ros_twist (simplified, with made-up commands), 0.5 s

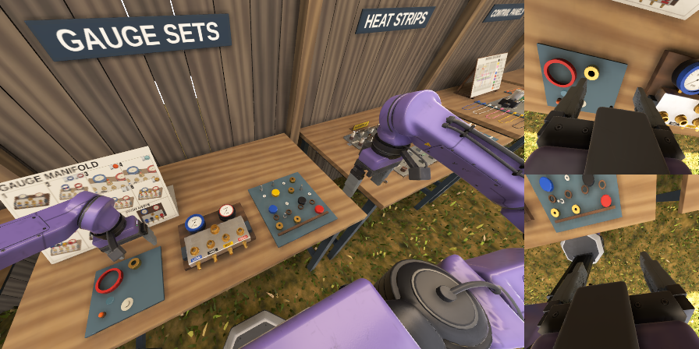R 303 -417 274, 0 0 -100, 0 -100 0, 94. L 482 241 90, 0 -1 -100, 8 -100 1, 82. Base. Camera 124 -32 644, 64 -28 -72, -40 -92 0

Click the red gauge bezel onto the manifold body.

right_twist: {linear: {x: 0.000, y: 0.000, z: 0.000}, angular: {x: 0.00, y: 0.00, z: 0.00}}
right_gripper: {position: 0.094}
left_twist: {linear: {x: -0.047, y: 0.179, z: -0.050}, angular: {x: 0.00, y: 0.00, z: 0.09}}
left_gripper: {position: 0.082}
cmd_vel: {linear: {x: 0.000, y: 0.000}, angular: {z: 0.000}}
